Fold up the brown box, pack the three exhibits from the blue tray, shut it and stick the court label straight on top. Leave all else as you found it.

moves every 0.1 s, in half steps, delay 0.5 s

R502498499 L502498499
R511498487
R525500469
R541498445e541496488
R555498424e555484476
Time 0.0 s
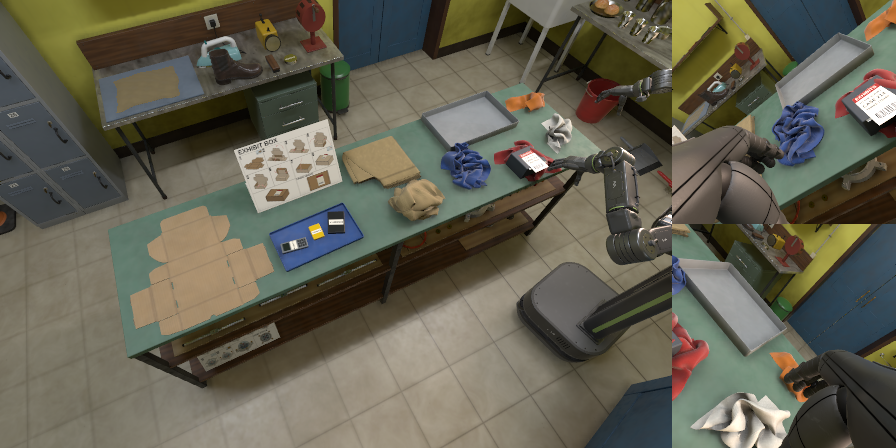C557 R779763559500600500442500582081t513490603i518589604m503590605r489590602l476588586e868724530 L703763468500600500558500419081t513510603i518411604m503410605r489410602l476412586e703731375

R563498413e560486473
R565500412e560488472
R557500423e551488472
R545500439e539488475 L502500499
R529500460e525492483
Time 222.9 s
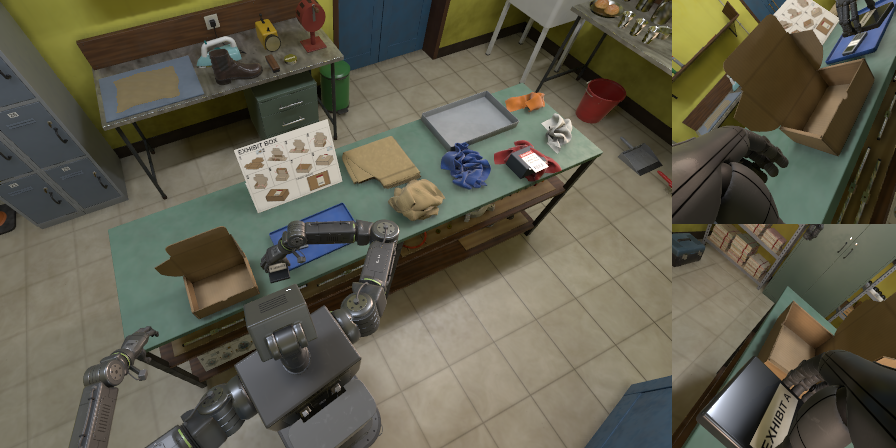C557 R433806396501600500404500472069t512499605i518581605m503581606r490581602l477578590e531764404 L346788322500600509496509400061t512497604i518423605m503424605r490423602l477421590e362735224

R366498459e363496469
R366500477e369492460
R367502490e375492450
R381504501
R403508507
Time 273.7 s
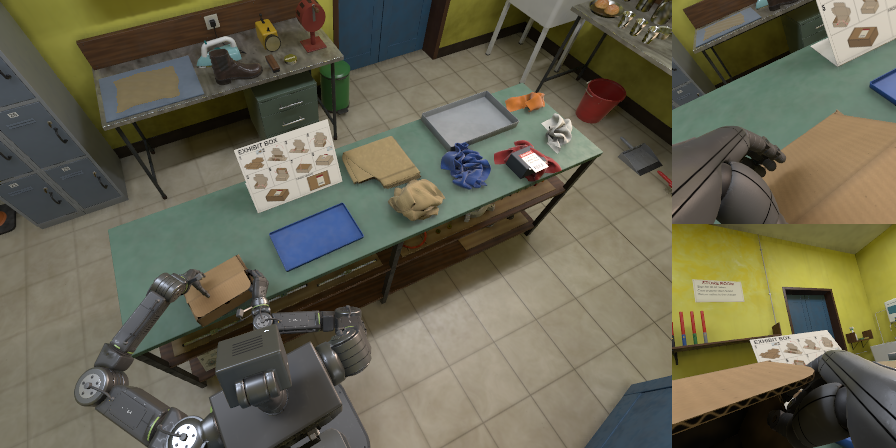C557 R407809391434536566547451574000t516539602i518554606m503546604r489545602l477546592e500812347 L377793375538592495545477414078t512506604i518416605m503415605r490415602l476415587e337756288

hold
hold
hold
hold
hold
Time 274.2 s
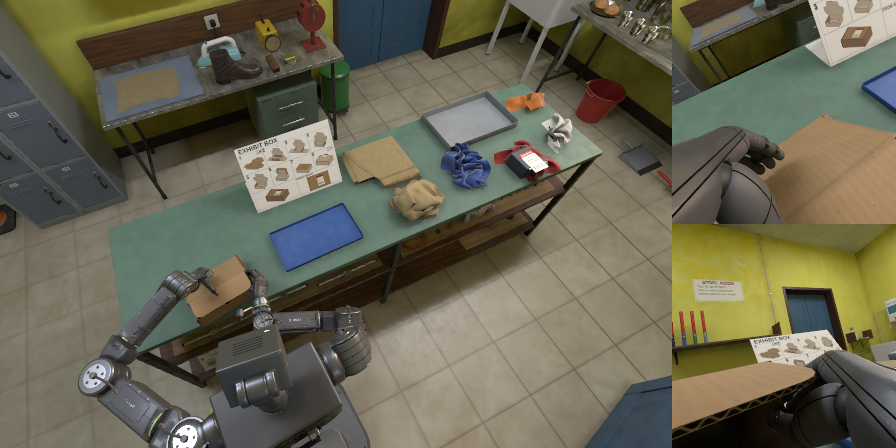C557 R407809391434536566547451574000t516539602i518553605m504546605r489545602l477546592e500812347 L382795378538592495545477414081t512509603i518413604m503412605r490411602l476413586e339753293

hold
hold
hold
hold
hold
hold
hold
hold
hold
hold
Rt499513494m499500501
hold
hold
Rm500495497
hold
hold
Rm501498499
hold
hold
hold
hold
hold
hold
hold
hold
hold
hold
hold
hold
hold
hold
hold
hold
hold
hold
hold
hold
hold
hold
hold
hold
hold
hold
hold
Rm500499499
hold
hold
hold
hold
hold
hold
hold
hold
hold
hold
hold
hold
hold
hold
hold
Rm500499500
hold
hold
hold
hold
hold
hold
hold
hold
hold
hold
hold
hold
hold
hold
hold
hold
hold
Rt498514493m500500501
hold
hold
hold
Rm500499499
hold
hold
hold
hold
hold
hold
hold
hold
hold
hold
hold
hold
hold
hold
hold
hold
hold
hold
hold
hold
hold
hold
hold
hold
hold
Rt498513494i499483493
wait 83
B500499502
R502500499500502500500 L500498500500502500500 B500497504
Re495504491 L501498502500504500500 B500494506
R502500499500504500500 L502498504 B499492508
R502500499500504500500t500513494i498484494m500496498e492510484 L503500505501506502500 B499490510
R502498499500506500500e488510481 L502500504501506502500 B499489512
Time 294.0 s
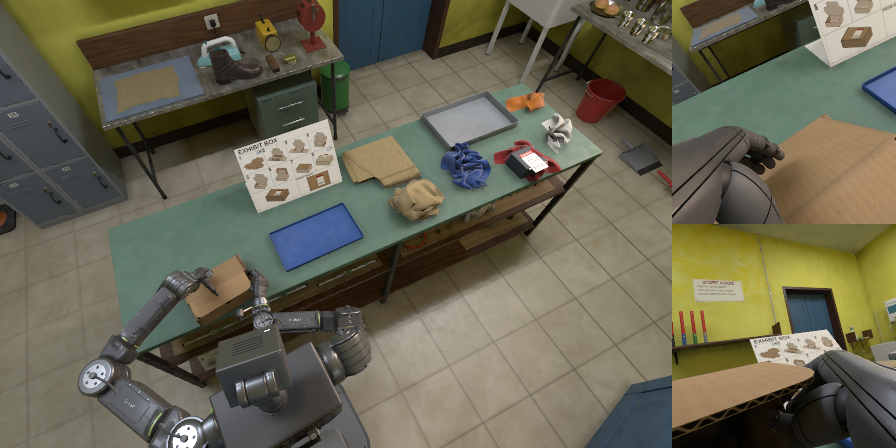C557 R407809391434536566547451574000t516538603i519553605m503545605r489545602l477546592e500812347 L382795378538592495545477414081t512509603i518413604m503412605r490411602l476413586e339753293

R502498499500506500500t499514494r500499500e489512479 L500500504500508500500 B499487514
R502498499500508500500e488512477 L498498505500508500500 B499486515
R503500496500508500500e486512478 L499498507500508500500 B499485516
R501500497500508500500t498515493l500499500e485512476 L499498507500508500500 B499485517
R501500497500508500500e485510476 L499498507500508500500 B499484517
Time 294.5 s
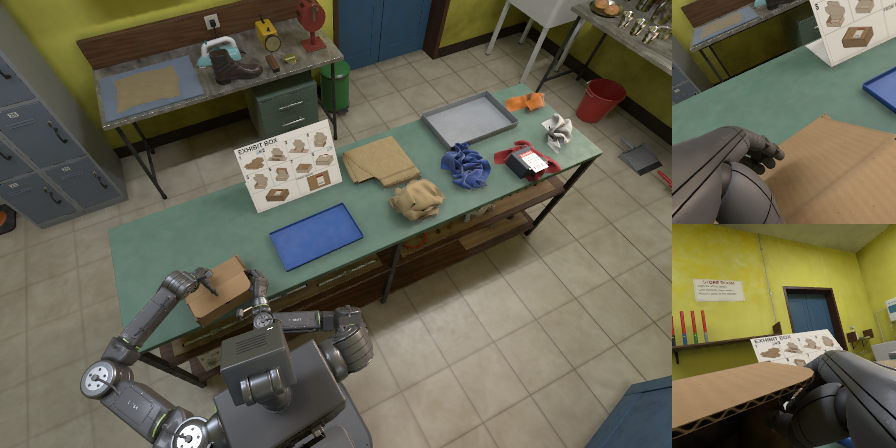C557 R407809391433536565546451574000t516538603i518553605m503545605r489545602l477546592e500813348 L382795377538592495545477414081t512509603i518413604m503412605r490411602l476413586e341753291

R501500497500508500500e486510473 L498498505500508500500 B499484517
R502500499500508500500e484510474 L498500505500508500500 B499485516
R502500499502508499500e487508475 L498500505500508500500 B499486516
R501500497502508499500e486508478 L496500506501508502500 B499487515
R501500497500506500500e487506480 L498498505501506502500 B499488513
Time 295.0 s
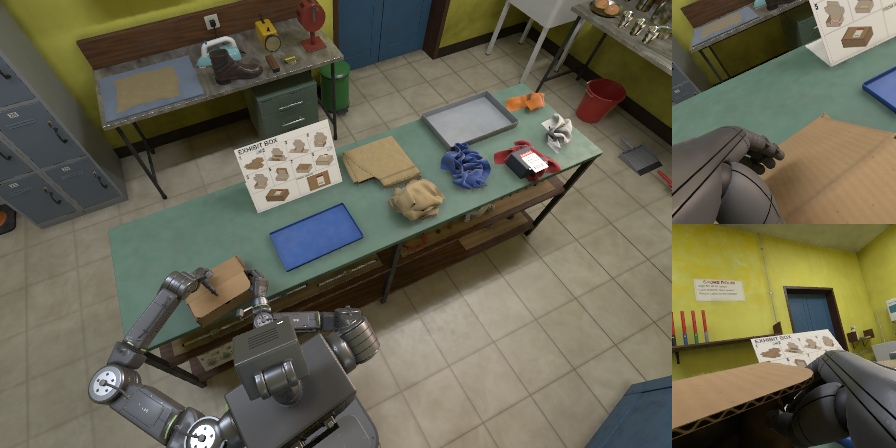C557 R407809391433536565546451574000t517539603i517552605m503544604r489544602l477546592e500816348 L382795377538592495545477414081t512509603i518413604m503412605r490411602l476413586e347753289

R501500497500506500500e488506481 L500498504500506500500 B499489512
R501498497500506500500t497514493e490504485 L499498503500506500500 B500490510
Re492502488 B500492508
B500495506
R502500499500502500500 L500498500500502500500 B499497503
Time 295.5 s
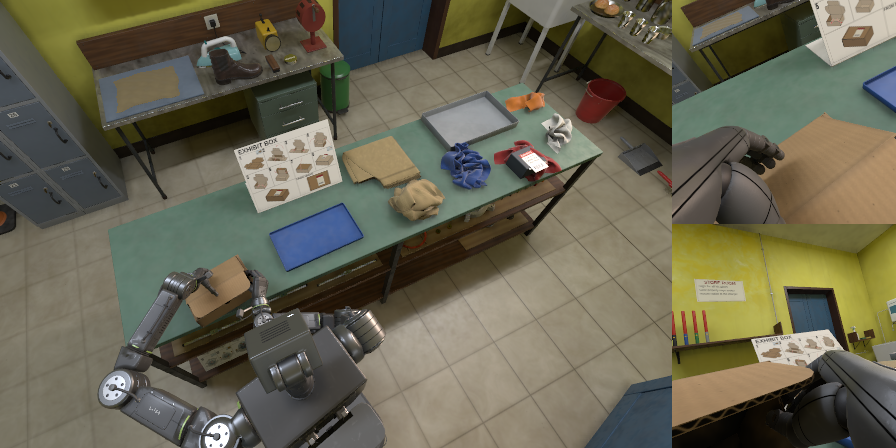C557 R407809391433536565546451574000t517539603i517552605m503544604r489544602l477545592e500818348 L382795377538592495545477414081t512509603i518413604m503412605r490411602l476413586e354753286

hold
L502498499
Rt496515493
hold
hold
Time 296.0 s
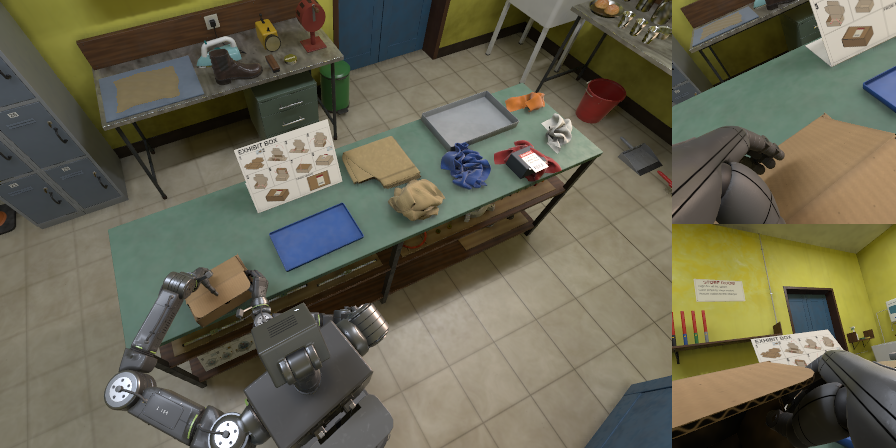C557 R407809391433536565546451574000t516538603i517552605m503544604r489544602l477545592e499819349 L382795377538593495545477414081t512509603i518413604m503412605r490411602l476413586e358753285

hold
hold
hold
hold
hold
hold
hold
hold
Rt495515492
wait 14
Rt494515493i500486495
hold
hold
hold
hold
hold
hold
hold
hold
hold
hold
hold
hold
hold
Rt493515492
hold
hold
hold
hold
hold
hold
hold
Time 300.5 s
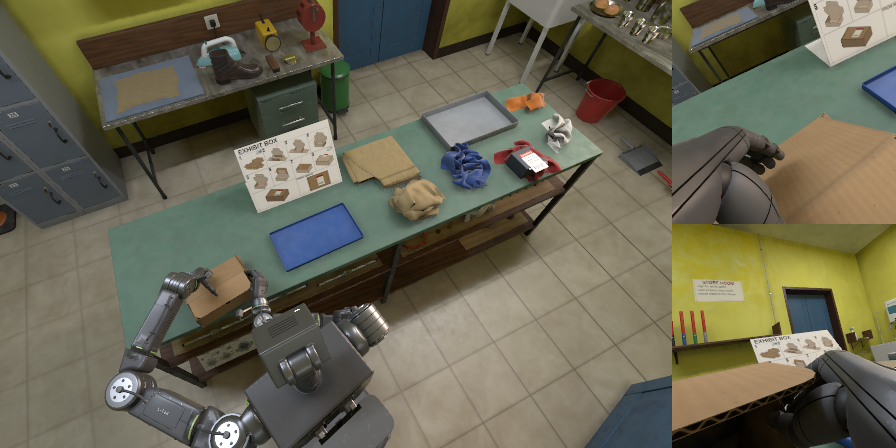C557 R407809390434536566547451574000t515538603i517552605m503544604r489544602l477545592e499819348 L382795377538592495545477414081t512509603i518413604m503412605r490411602l476413586e358753285

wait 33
Rt493516491
hold
Rt493517491
Rt495523486i500481492m501495497 L516502496500492504500
Rt495524485 L534506492498480510500t500498501i500502501m500502500r500502500l500502501
L545510491500478513500t500499501i500501501
Rt498521488i500483493 L543512496503482514500
Rt497510496i500492498m500497499 L530510501
Rt500499500i501500500m499500500 L516506501
Ri501501500m500501500r500501500l500501500
Rt499498500i500502500m500502500r500502500l500502500 L504500498501500502500
Rt499498500i500502500m500503500r500503500l500503500
